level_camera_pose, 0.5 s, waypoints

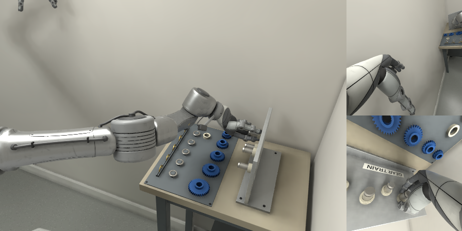R 283 619 759, 92 0 -40, 20 86 46, 21, tips 16 32 133, 26 70 135, 6 69 135, -11 47 60. L -526 307 1158, 0 100 0, -87 0 -50, 104, tips 9 10 133, 25 -112 135, 6 -113 135, -11 -113 131. Base. Camera 758, 0 58 81, 100 0 0
R571655440592500460520586546021t500500500i500500500m500500500r500500500 L368577540500600500413500450104t500500500i500500500m500500500r500500500 B500500500

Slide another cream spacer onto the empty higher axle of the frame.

R571655440592500460520586546025t500497500i500502500m500502500r500499500
